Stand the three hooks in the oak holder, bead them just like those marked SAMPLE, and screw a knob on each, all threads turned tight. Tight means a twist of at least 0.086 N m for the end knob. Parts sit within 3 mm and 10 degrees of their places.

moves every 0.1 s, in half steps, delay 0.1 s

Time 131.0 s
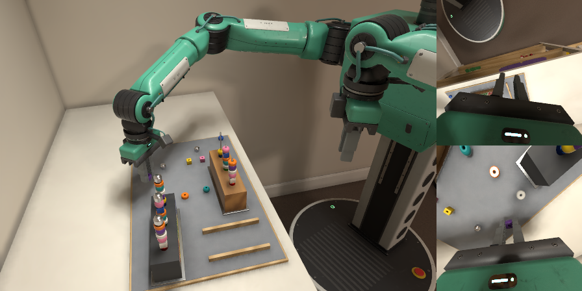C536 R449639407499600499462499407015e492565486 L557597369500600500478500402021e619552300

R612422534502458499500e511450569
R613422531501458497500e515454562
R612422534501460497500
R615422534501460497500
R610426533501460497500
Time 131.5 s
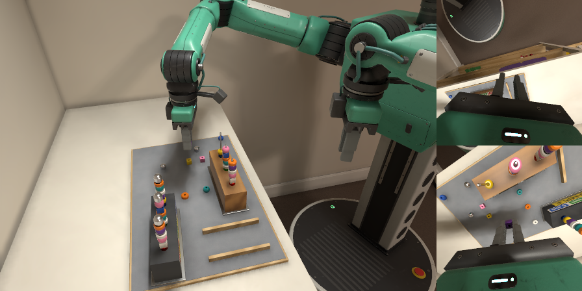C536 R480617417499600499502499400015e496549509 L557597369500600500478500402021e619552300

R599434529502464499500
R572458521502474499500
R545482513502484499500e506490511
R521496505501492497500e503494501
hold
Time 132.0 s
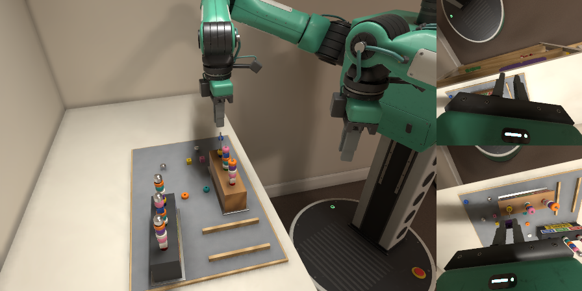C536 R496608422500600500522500403015e499545515 L557597369500600500478500402021e619552300

hold
hold
R502512499498498501500
R502526499
R502534499500498500500
R502534499
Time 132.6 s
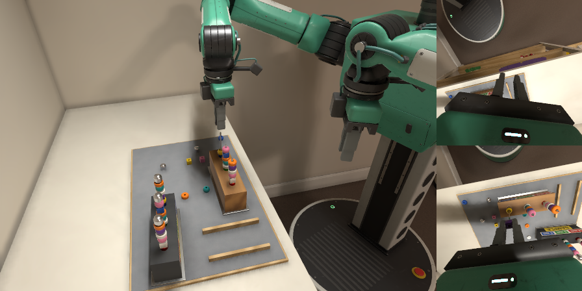C536 R496612422500600499524499403015e498547515 L557597369500600500478500402021e619552301

R503542501
R503554501
R503560501e491522491
R502556499
R502534499
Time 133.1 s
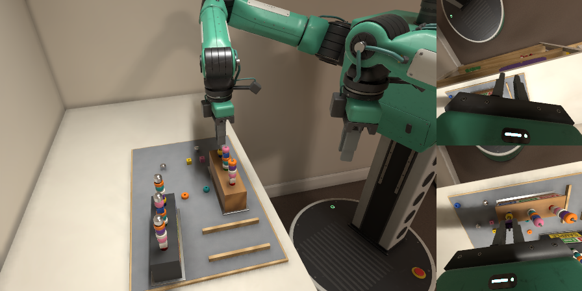C536 R496625422500600500524500403015e496553513 L557597369500600500478500402021e619552300

R503512501
hold
hold
hold
hold
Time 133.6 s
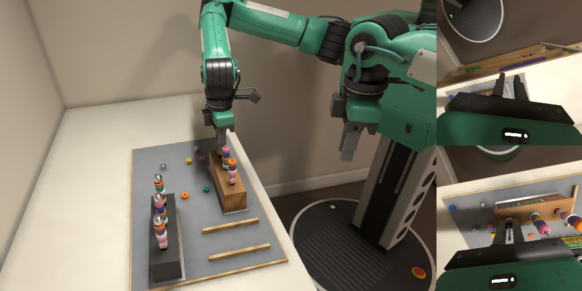C536 R497628422500600500524499403015e496554513 L557597369500600500478500402021e619552300

R501498502500500500512
hold
hold
R502498499
R502494499
R502480499
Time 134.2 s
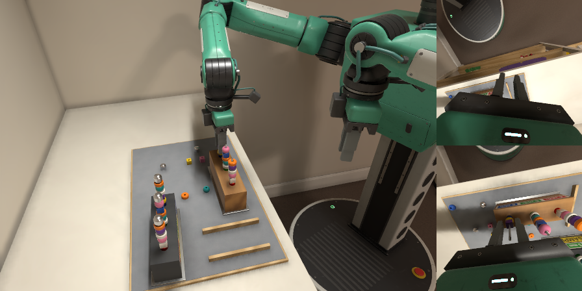C536 R496628422501600500524499403027e496553513 L557597369500600500478500402021e619552300

R493468495500500500509
R472460481501502497500
R445470463502506495500
R421496449503508492500e488508434
R410524441502508490500e485522420
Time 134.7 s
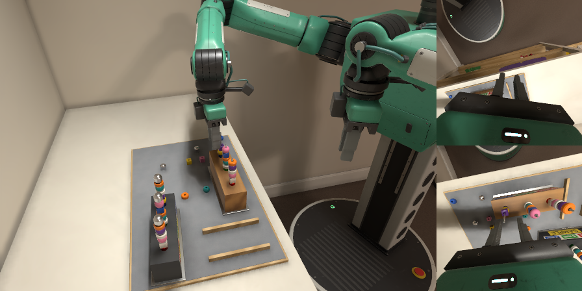C536 R488621416503600500521500402036e495552506 L557597369500600500478500402021e619552300

R404536437502508490500e486534408
R404538437502508490500e490542404
R404536437502508490500e495548392
R409540442502508490500e501554386
R422552451501506493500
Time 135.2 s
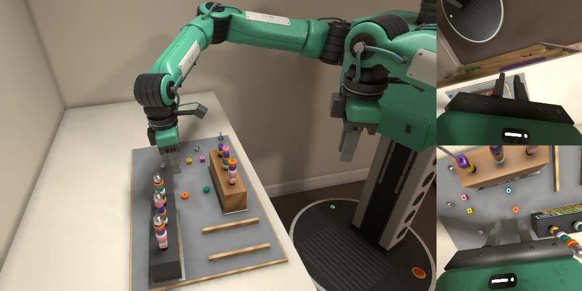C536 R463630399514599502514500401036e493563480 L557597369500600500478500402021e619552301

R445558463501506497500
R472552481
R491536496
R499516503
hold
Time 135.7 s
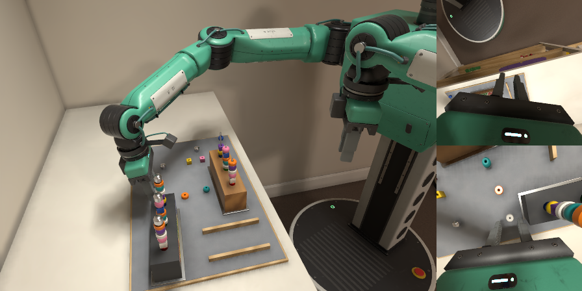C536 R453642393517598502511500401036e494572469 L557597369500600500478500402021e619552300

R503498501500500500500
hold
hold
R502514499
R501528497
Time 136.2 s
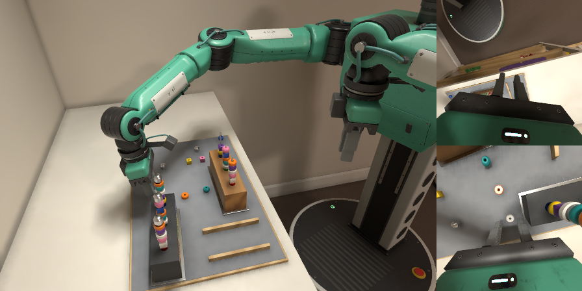C536 R453643393517598502511500401036e494573468 L557597369500600500478500402021e619552300

R501536497
R502532499
R501518502
R502504504
hold
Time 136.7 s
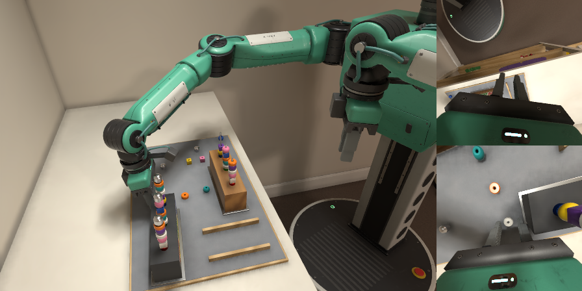C536 R453650392517598502511500401036e495576467 L557597369500600500478500402021e619552300

R503498501500500500481
hold
hold
hold
R502498504
R502498504498500501495
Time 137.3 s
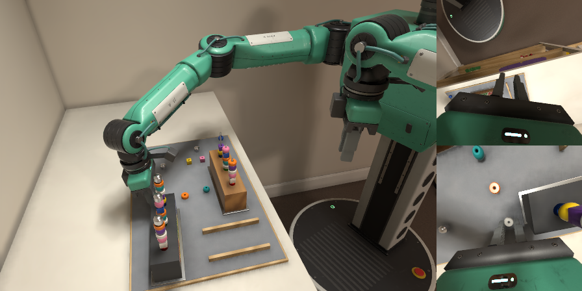C536 R453650392517598502511500401020e495576467 L557597369500600500478500402021e619552300

hold
R501498502500500500500
hold
hold
R504484503
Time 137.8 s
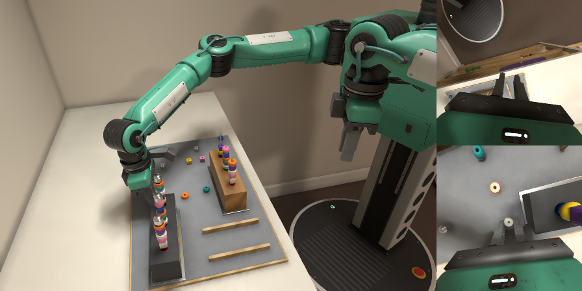C536 R453650392517598502511500401020e495576467 L557597369500600500478500402021e619552300

R509468504
R529448521
R554436537
R572424550e491442586
R581422555e498440587
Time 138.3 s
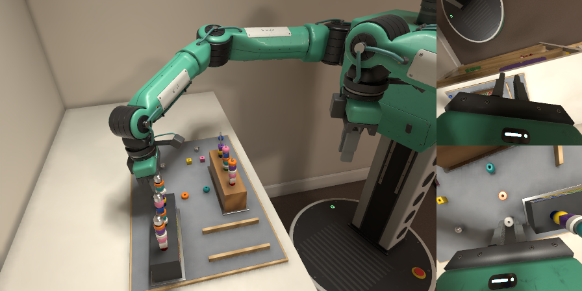C536 R460639397516599502511500401020e492566481 L557597369500600500478500402021e619552300

R583420558e503444584
R583420558
R583420558
R583420558
R578424554e516464566
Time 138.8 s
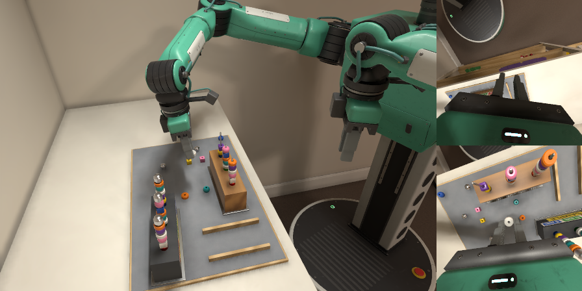C536 R481619413516599502511500401020e494553504 L557597369500600500478500402021e619552300

R571434549e517468554
R550462535e511482535
R528488519
hold
hold
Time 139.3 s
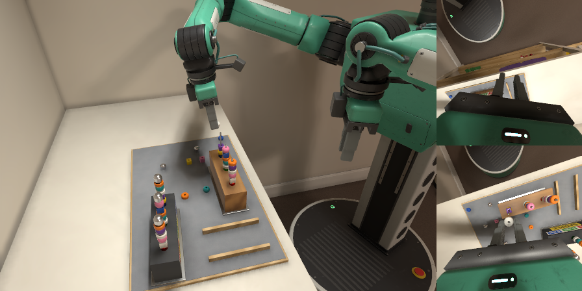C536 R493609422517599502511500401020e497549513 L557597369500600500478500402021e619552300

hold
hold
R512500501
R516502501
R515506499
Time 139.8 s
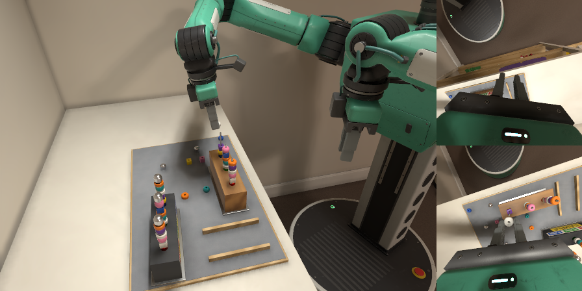C536 R494609422517598502511500401020e497549513 L557597369500600500478500402021e619552301

R511506499
R507508501
R503508501
R501518502
R501528502
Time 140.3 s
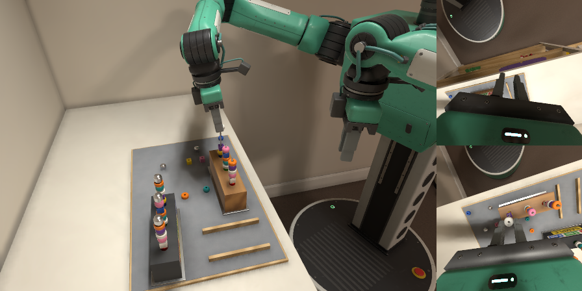C536 R496612422517598502511500401020e497550513 L557597369500600500478500402021e619552301

R503536501
R502538499498500501500
R502540499
R503540501e495512496
R503524501
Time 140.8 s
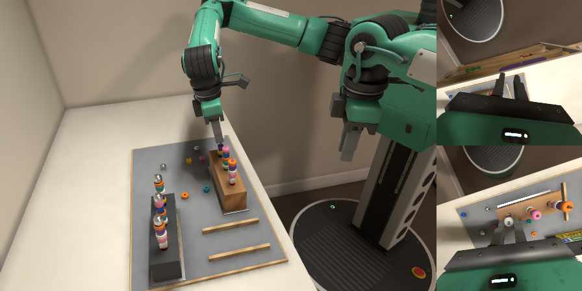C536 R496622421517599502511500401020e495554512 L557597369500600500478500402021e619552300

hold
R503498501
hold
R501498502500500500514
hold
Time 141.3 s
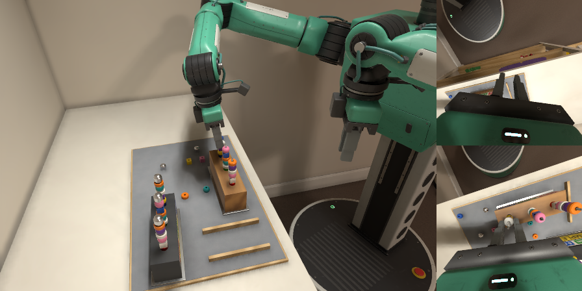C536 R496624422517599502511500401024e495554512 L557597369500600500478500402021e619552300

hold
hold
R502496499
R502482499
R502464499
R497434490500502500500
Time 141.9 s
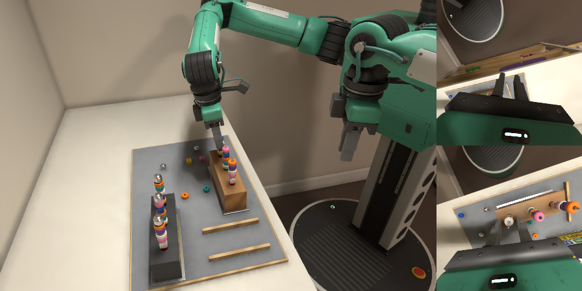C536 R496621421517599502511500401034e496553513 L557597369500600500478500402021e619552300

R488420477500506500500
R468458442500512500500e496482441
R452518417500516500500e488504409
R455574422502516499500
R468604447500512500500
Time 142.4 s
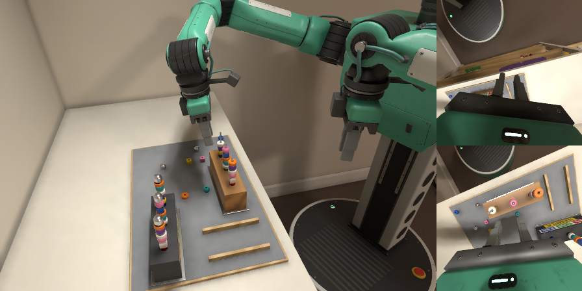C536 R487618407518598500501500400034e494552498 L557597369500600500478500402021e619552301

R485616476
R497612495e488554477
R501586502e493538486
R501554502
R503526501
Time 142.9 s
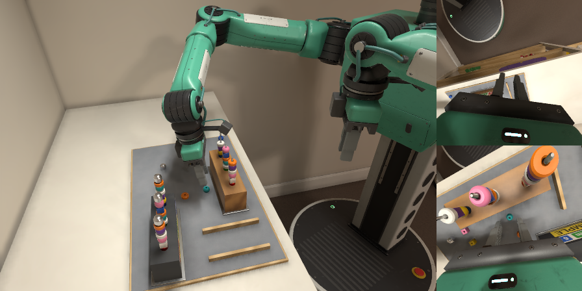C536 R485642404518598500498500400034e492563493 L557597369500600500478500402021e619552300

hold
hold
hold
R500514500
R500528500
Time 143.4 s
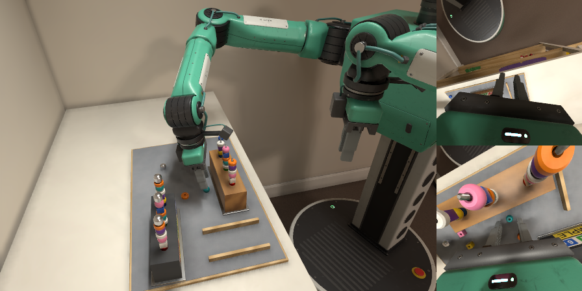C536 R485644403517598499498500400034e492564492 L557597369500600500478500402021e619552300

R503536501
R503530501
R503518501
hold
hold
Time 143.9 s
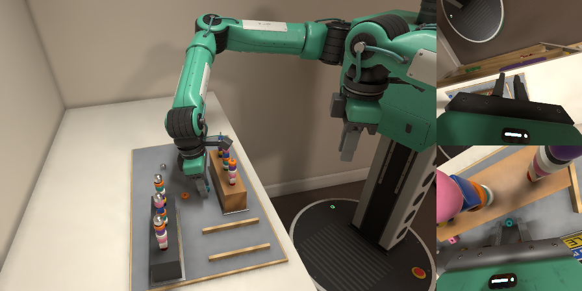C536 R485650403518598499498500400034e491568491 L557597369500600500478500402021e619552300

R501498502501500502481
hold
R502498499
hold
hold
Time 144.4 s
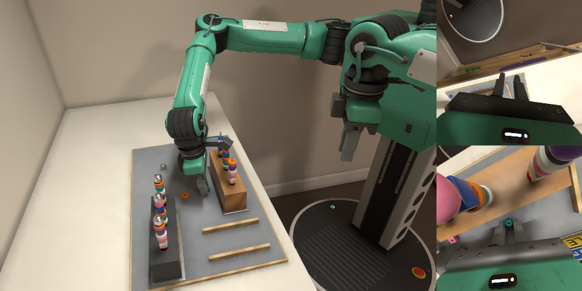C536 R485650403517599500498500400019e491567491 L557597369500600500478500402021e619552300

R501498502500500500495
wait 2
R503498501
R503496501
R503484501
R503468501
R503440501
R502414504e506460508
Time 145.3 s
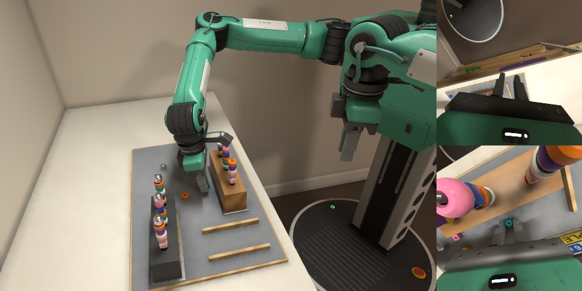C536 R485644403517599500498500400019e492565492 L557597369500600500478500402021e619552300

R506394511e509448518
R511386521e511448530
R521390541e513452545
R530402557e515458558
R535420567e517466570
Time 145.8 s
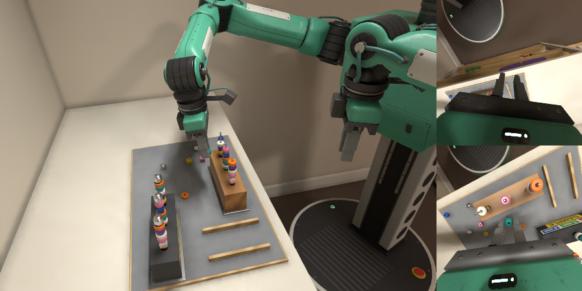C536 R488619409517599500498500400019e494553499 L557597369500600500478500402021e619552300

R535440567
R526468550
R515492528
R507502512
hold
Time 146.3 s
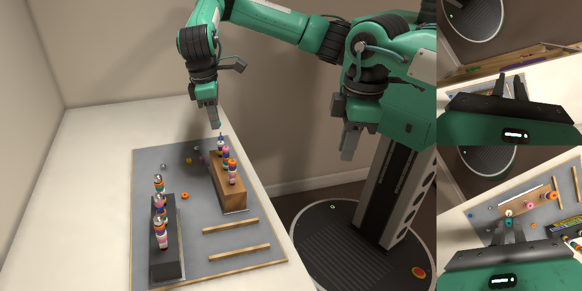C536 R494609422517599500498500400019e497549514 L557597369500600500478500402021e619552300

hold
hold
R509500500
R514504497
R512508498
R508512498
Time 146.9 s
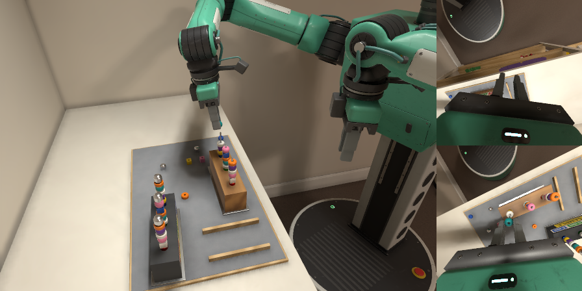C536 R495610422517599500498500400019e497549514 L557597369500600500478500402021e619552300

R504520500
R503530501
R503544501
R503550501e494518492
R502534499
